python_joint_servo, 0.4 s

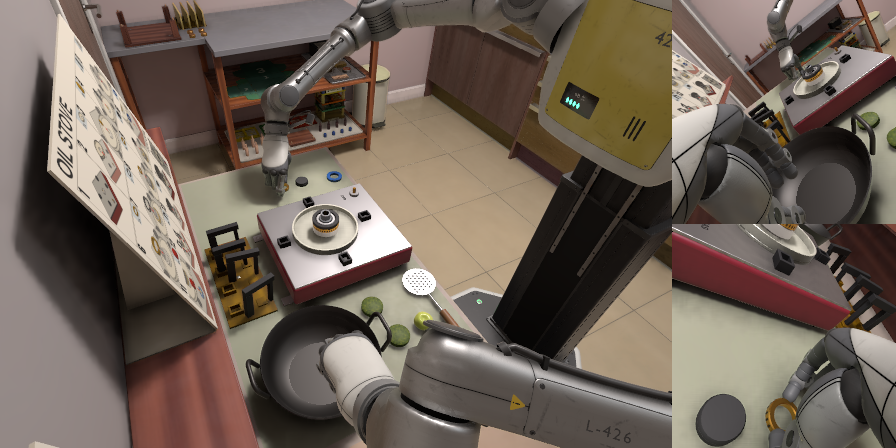R joints 28 73 -50 86 111 -44 -62, 546 -485 2, -1 -2 -100, 51 86 -2, 16, tips 16 26 121, 18 70 121, 7 47 73, -11 44 65. L joints 55 48 -51 86 110 -62 -57, 666 141 158, 0 -20 -98, 1 98 -20, 26, tips 15 -30 134, 25 -71 135, 7 -72 135, -11 -43 71. Torso joints 793. Base. Camera 799 350 699, -32 -64 -69, -90 44 1
right.servo_j([0.480, 1.272, -0.879, 1.508, 1.939, -0.763, -1.088])
right.gripper.move(0.016)
right.move_thumb(0.016, 0.026, 0.121)
right.move_index(0.018, 0.070, 0.121)
right.move_middle(0.007, 0.047, 0.073)
right.move_ring(-0.011, 0.044, 0.065)
left.servo_j([0.965, 0.832, -0.891, 1.494, 1.921, -1.083, -0.990])
left.gripper.move(0.026)
left.move_thumb(0.015, -0.030, 0.134)
left.move_index(0.025, -0.071, 0.135)
left.move_middle(0.007, -0.072, 0.135)
left.move_ring(-0.011, -0.043, 0.071)
torso.move(0.793)
base.move(0.000, 0.000, 0.000)

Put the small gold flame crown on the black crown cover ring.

right.servo_j([0.478, 1.280, -0.878, 1.521, 1.938, -0.760, -1.080])
right.gripper.move(0.001)
right.move_thumb(0.017, 0.049, 0.115)
right.move_index(0.021, 0.052, 0.114)
right.move_middle(0.007, 0.047, 0.069)
right.move_ring(-0.011, 0.045, 0.061)
left.servo_j([0.965, 0.833, -0.891, 1.495, 1.921, -1.083, -0.989])
left.move_thumb(0.015, -0.029, 0.133)
